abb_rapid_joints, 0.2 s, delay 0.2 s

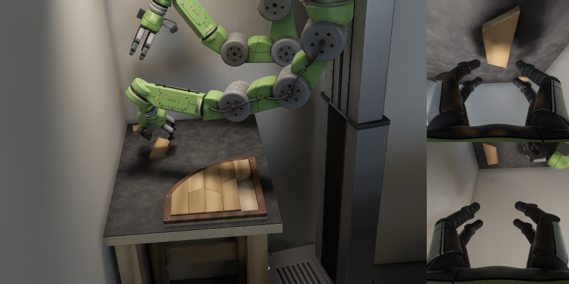R joints 19 -13 91 66 123 150 23, 534 -333 329, 51 -9 -85, 19 98 0, 60, tips 18 -38 147, 18 38 147, -18 38 147, -18 -38 147. L joints -30 28 30 39 69 -113 -132, 507 -201 64, -20 -49 -85, 93 -38 0, 61, tips 19 38 146, 18 -38 146, -18 -38 146, -18 38 147. Torso joints 741. Base. Camera 636 1415 910, -17 -86 -49, -97 23 -6
T_ROB_R: MoveAbsJ [19.0,-12.5,91.2,66.3,123.1,150.0,23.2], vmax, fine, tool0;
T_ROB_R: g_MoveTo 60.4;
T_ROB_R: Set_thumb [18.4,-38.5,146.7];
T_ROB_R: Set_index [18.4,37.9,146.7];
T_ROB_R: Set_middle [-18.4,37.9,146.7];
T_ROB_R: Set_ring [-18.4,-37.9,146.7];
T_ROB_L: MoveAbsJ [-29.9,28.2,30.3,39.2,69.0,-113.1,-132.4], vmax, fine, tool0;
T_ROB_L: g_MoveTo 60.5;
T_ROB_L: Set_thumb [18.9,38.1,146.5];
T_ROB_L: Set_index [18.4,-38.5,146.3];
T_ROB_L: Set_middle [-18.4,-38.1,146.3];
T_ROB_L: Set_ring [-18.4,37.6,146.7];
Set_torso [741.5];
Set_base [0.0,0.0,0.0];

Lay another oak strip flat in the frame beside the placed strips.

T_ROB_R: MoveAbsJ [19.0,-12.6,91.3,66.3,123.0,150.0,23.2], vmax, fine, tool0;
T_ROB_R: g_MoveTo 60.7;
T_ROB_R: Set_thumb [18.4,-38.4,146.7];
T_ROB_R: Set_index [18.4,37.8,146.8];
T_ROB_R: Set_middle [-18.4,37.8,146.8];
T_ROB_R: Set_ring [-18.4,-37.8,146.8];
T_ROB_L: MoveAbsJ [-29.9,30.0,24.8,38.0,65.8,-106.9,-138.2], vmax, fine, tool0;
T_ROB_L: g_MoveTo 44.5;
T_ROB_L: Set_thumb [18.9,27.9,146.5];
T_ROB_L: Set_index [18.4,-28.3,146.3];
T_ROB_L: Set_middle [-18.4,-28.0,146.3];
T_ROB_L: Set_ring [-18.4,27.5,146.7];
Set_base [0.1,0.0,0.0];
